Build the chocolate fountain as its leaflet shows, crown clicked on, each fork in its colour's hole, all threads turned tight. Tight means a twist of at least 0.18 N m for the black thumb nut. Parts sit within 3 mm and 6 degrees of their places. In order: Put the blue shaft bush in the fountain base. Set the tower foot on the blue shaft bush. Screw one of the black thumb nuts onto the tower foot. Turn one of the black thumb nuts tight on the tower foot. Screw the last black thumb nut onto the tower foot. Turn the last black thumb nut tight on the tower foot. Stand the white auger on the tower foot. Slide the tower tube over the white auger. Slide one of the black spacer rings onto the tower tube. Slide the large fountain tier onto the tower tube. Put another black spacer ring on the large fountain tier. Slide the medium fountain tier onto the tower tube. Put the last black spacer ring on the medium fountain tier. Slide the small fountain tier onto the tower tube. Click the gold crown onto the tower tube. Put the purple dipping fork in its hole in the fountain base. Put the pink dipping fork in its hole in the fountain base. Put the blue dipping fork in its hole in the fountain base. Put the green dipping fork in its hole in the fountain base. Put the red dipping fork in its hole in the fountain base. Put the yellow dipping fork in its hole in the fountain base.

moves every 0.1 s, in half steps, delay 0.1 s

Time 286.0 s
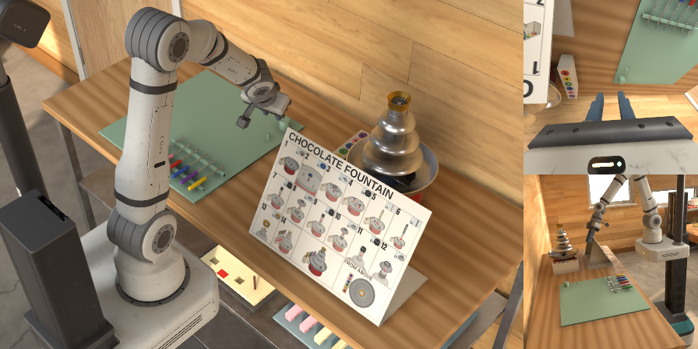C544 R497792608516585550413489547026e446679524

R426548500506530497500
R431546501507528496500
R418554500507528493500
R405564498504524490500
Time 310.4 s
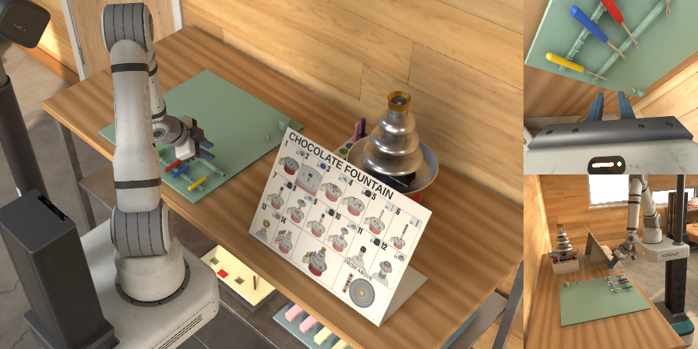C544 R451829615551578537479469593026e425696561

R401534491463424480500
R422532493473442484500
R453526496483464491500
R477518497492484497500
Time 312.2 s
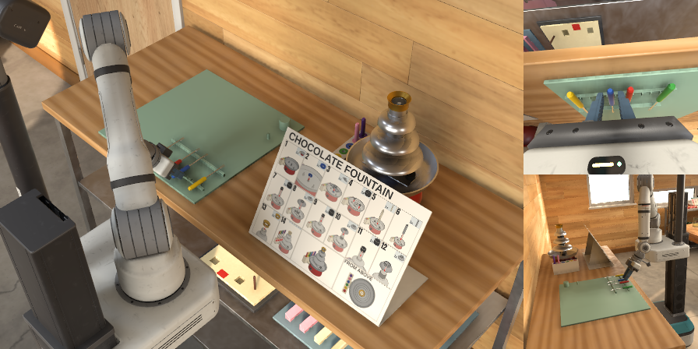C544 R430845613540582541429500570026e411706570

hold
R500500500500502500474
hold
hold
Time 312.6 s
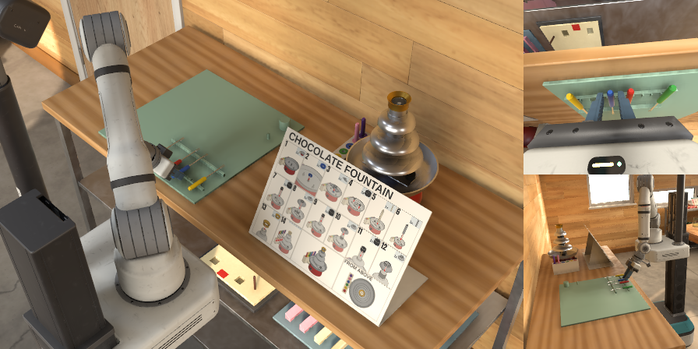C544 R430846613540582541429500571026e411706570

hold
hold
hold
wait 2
R500492500
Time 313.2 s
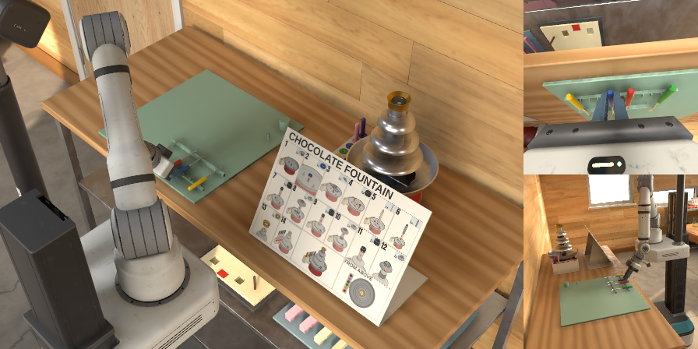C544 R430846613540582541429500571011e411706570

R501482501
R507464507503502500500
R516446518507506501500
R530430535517516506500
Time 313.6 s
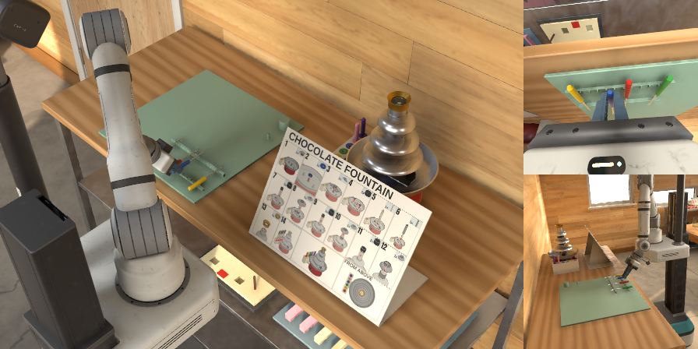C544 R430842613541582541430499571011e412703567

R544420552527528510500
R554412565541546519500
R559408574552562527500
R562408574559574534500
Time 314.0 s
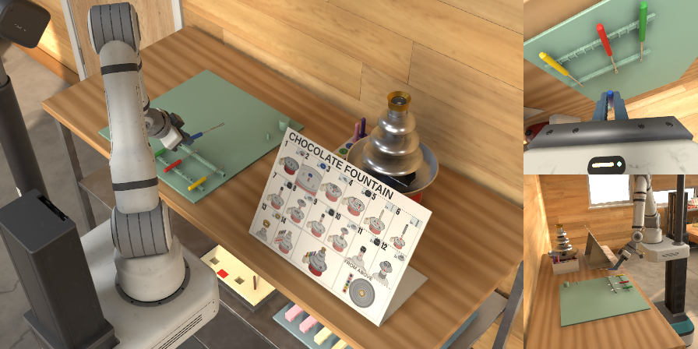C544 R440822626544575549454472584011e419695559

R565410574565580540500
R571418568568580543500
R579428557568580543500
R593448543566580541500
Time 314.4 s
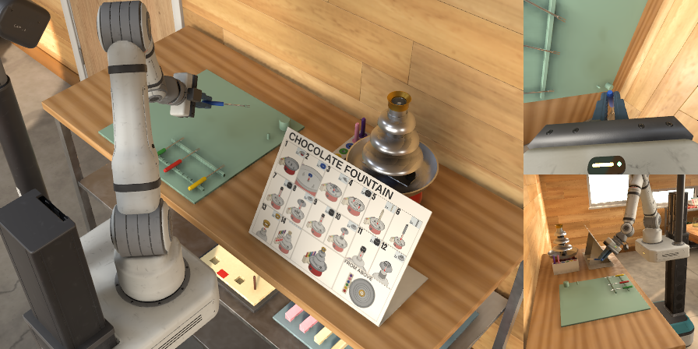C544 R455804642554565553519429568011e425691554

R610470529562582540500
R623486516561582538500
R629494507562584537500
R630498506566582533500
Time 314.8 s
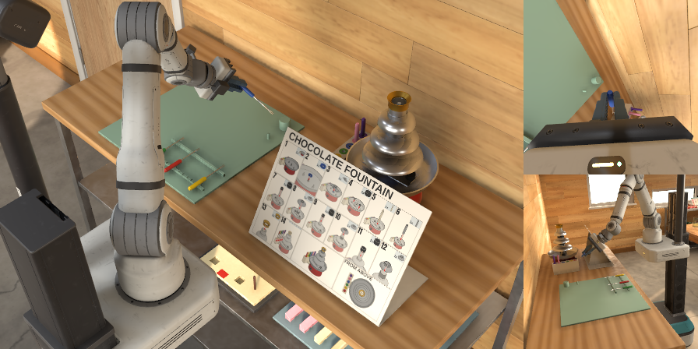C544 R480798648566560545566425503011e433693558

R630500503568582528500
R629500496569580527500
R624500486571578526500
R616500466565574520500
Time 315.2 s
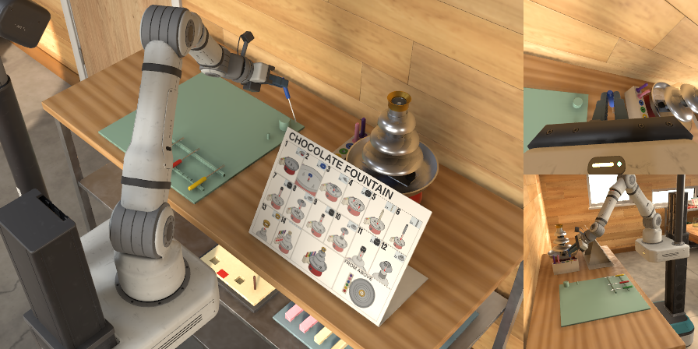C544 R508798648576557530559459430011e445700564

R609500448555568516500
R603500428541556510500
R596500415525544506500
R588502418513532501500
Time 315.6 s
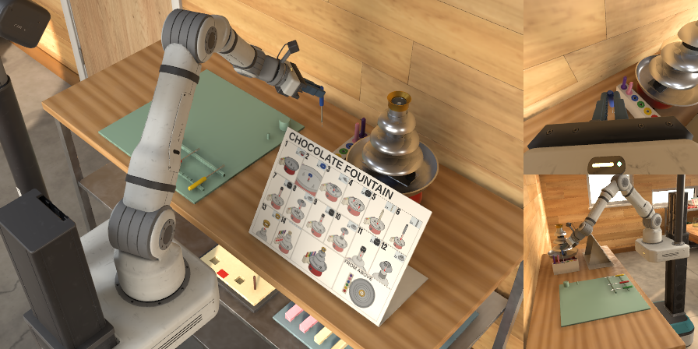C544 R532798636581557514520496402011e456703564

R577504427506522500500
R557510446501514499500
R535510468500510500500
R516510484
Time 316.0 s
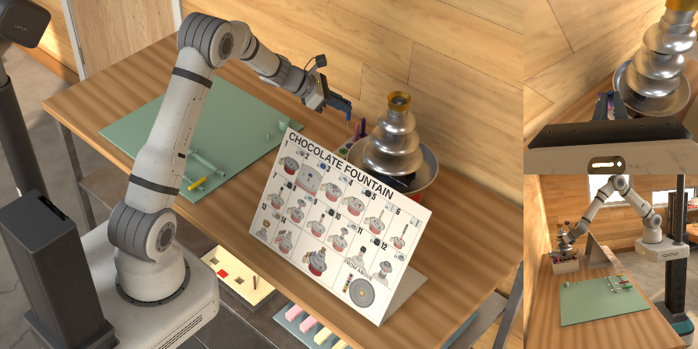C544 R546799623582557505505500400011e464703560

R504508496
hold
hold
hold
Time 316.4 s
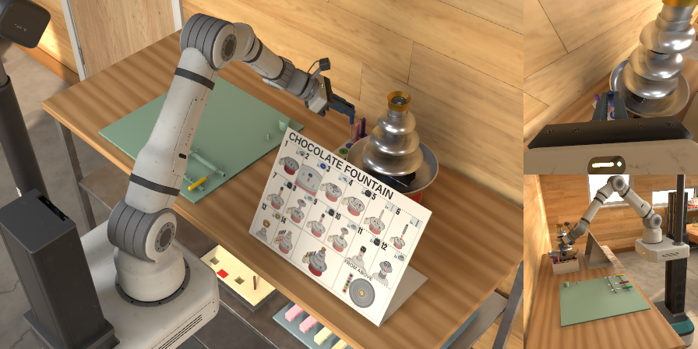C544 R549801621582557503503500400011e465704560

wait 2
R499500499
R499504499
R500506500
R500508500
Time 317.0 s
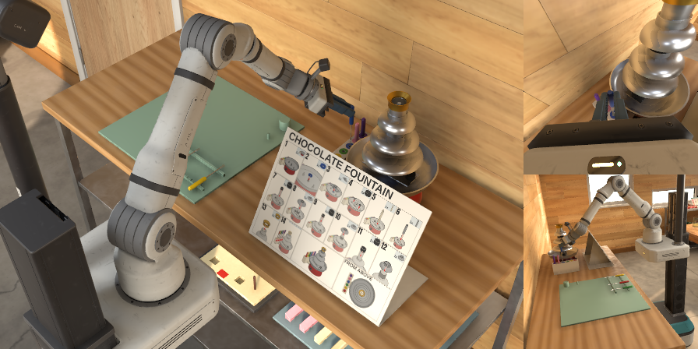C544 R548801621582557503503500400011e465704560

R500508500
R500508500
R500508500
R500508500
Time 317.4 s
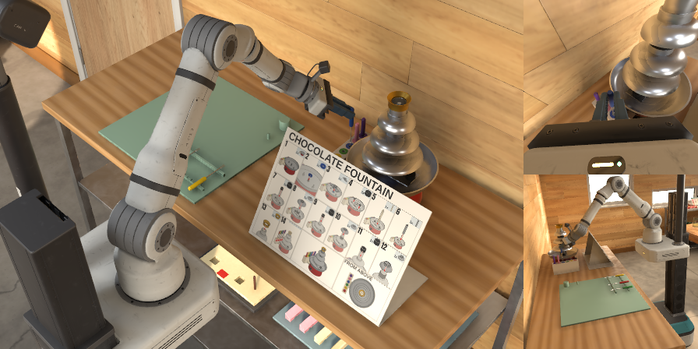C544 R549803621582557503503500400011e466705561

hold
hold
hold
R500508500
R500518500
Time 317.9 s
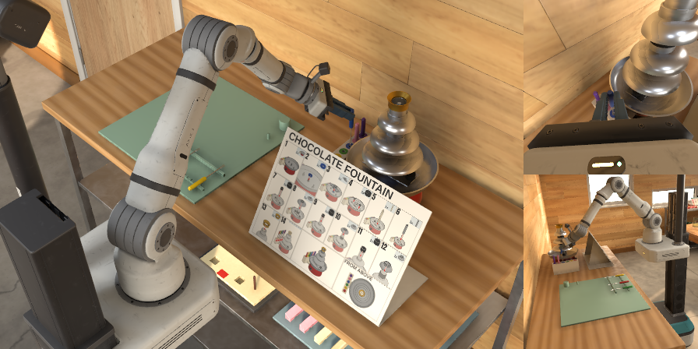C544 R549804621582557503503500400011e466706562

R500534500
R500546500
R500552500
R500548500
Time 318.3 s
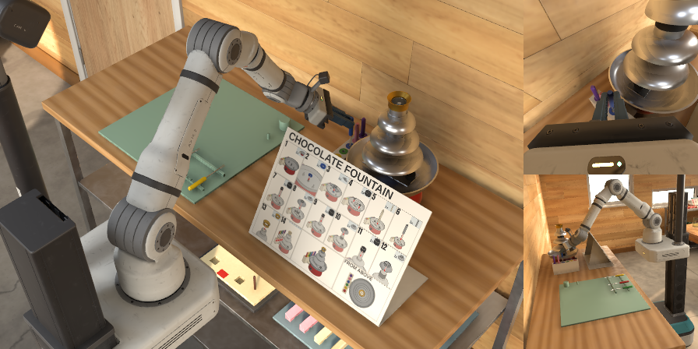C544 R549812621582557503503500400011e468710564

R499538499
R499526499
R500516500
R500508500
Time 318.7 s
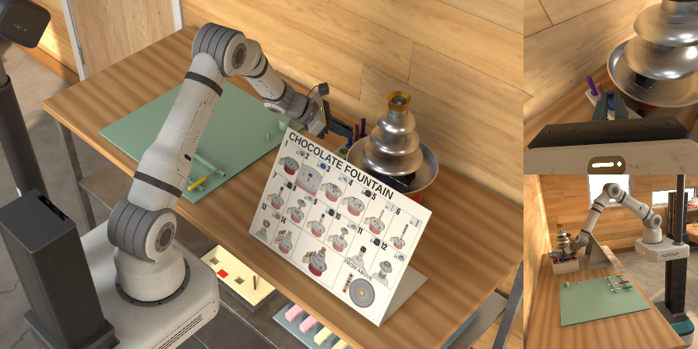C544 R549820621582557503503500400011e470715568

hold
hold
R500500500500500500510
R500500500500500500508
hold
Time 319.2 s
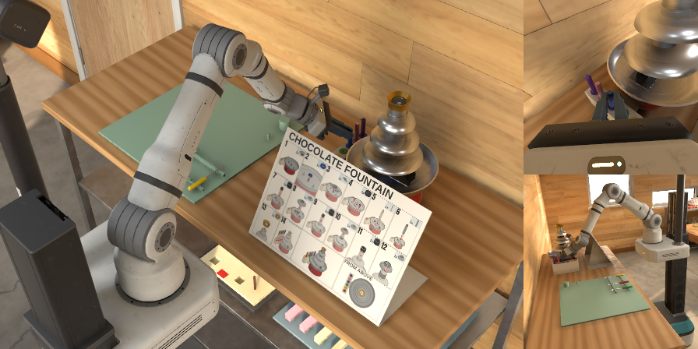C544 R549821621582557503503500400011e470715568

hold
hold
hold
hold
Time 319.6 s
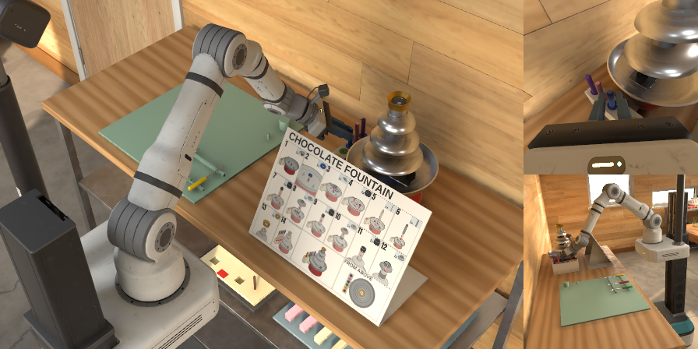C544 R549821621582557503503500400019e470715568

hold
hold
hold
hold
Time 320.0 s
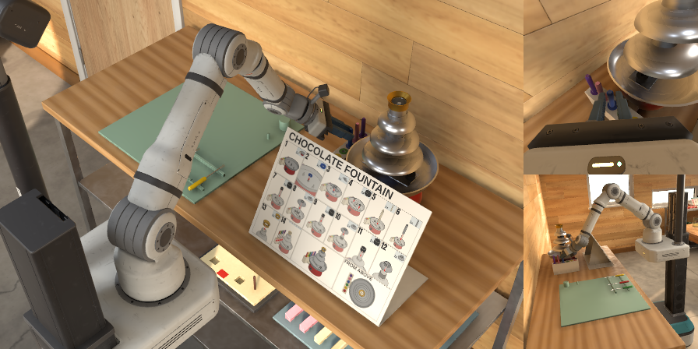C544 R549821621582557503503500400019e470715568

hold
hold
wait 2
R494492500
R486484500497498500500
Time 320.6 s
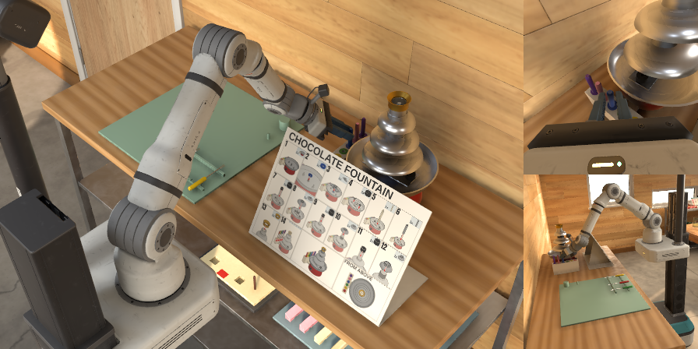C544 R549821621582557503503500400019e470715568

R466478500490492501500
R442476501483482503500
R415480505467466504500
R394488510450452504500
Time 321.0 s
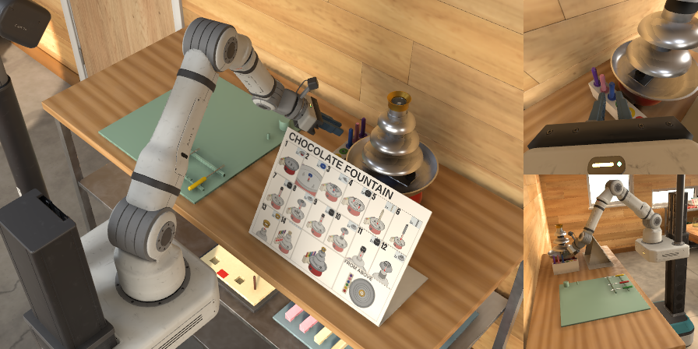C544 R541817621581558504510493401019e465710566

R381496511436440504500
R374500512429430503507
R373502511429422500500
R373502511429420497500
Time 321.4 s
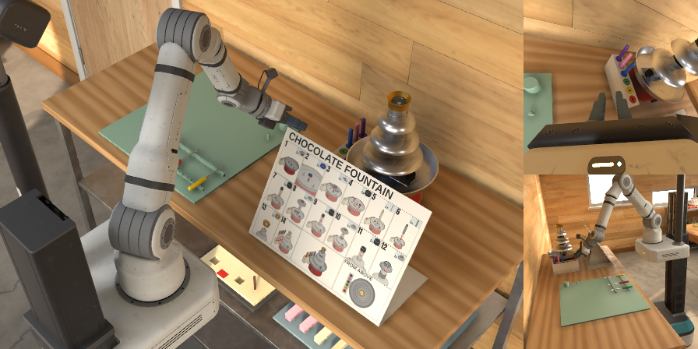C544 R513815623575564514555449434020e453702564

R371504512431418496500
R373504514434416493500
R373502514435414489500
R371502512438412486500
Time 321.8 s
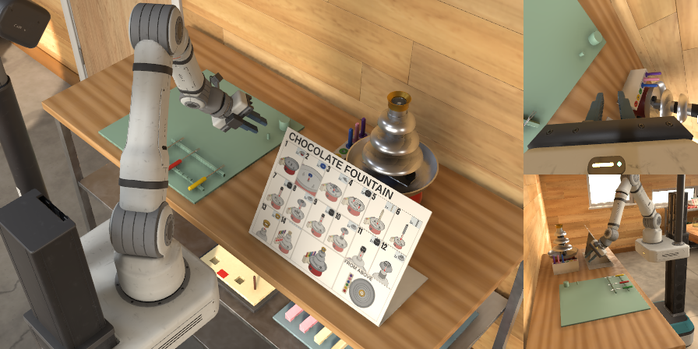C544 R485815626567570524570430509026e439697561

R371502512441412483500
R371502512445410481500
R373510511446410480500
R376520511446410477500
